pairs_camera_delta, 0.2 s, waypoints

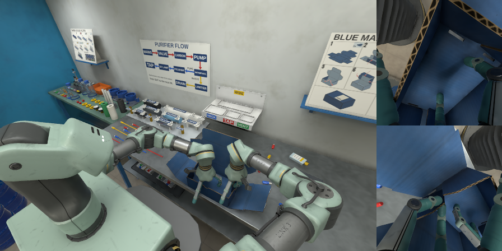R 219 285 807, 10 78 62, -98 -5 21, 69, tips 0 -2 143, 98 56 127, -7 10 138. L 92 306 871, 9 79 60, -43 -52 74, 142, tips 0 62 145, 98 -57 127, -56 -30 145. Base. Camera 784, -8 -80 -59

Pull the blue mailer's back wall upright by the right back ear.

R: position x=+2 y=+6 z=+5 rotation rx=-0.4 ry=+0.1 rz=-0.1 grip=-1 thumb thumb_x=+0 thumb_y=+10 thumb_z=-6 index index_x=-1 index_y=+0 index_z=+1 middle middle_x=+9 middle_y=-13 middle_z=-7 | L: position x=-2 y=+9 z=+7 rotation rx=-1.0 ry=-1.0 rz=+0.1 thumb thumb_x=+0 thumb_y=-2 thumb_z=+1 index index_x=+2 index_y=-1 index_z=-2 middle middle_x=-3 middle_y=+1 middle_z=+0 | base forward=+0 left=+0 turn_left=+0.0
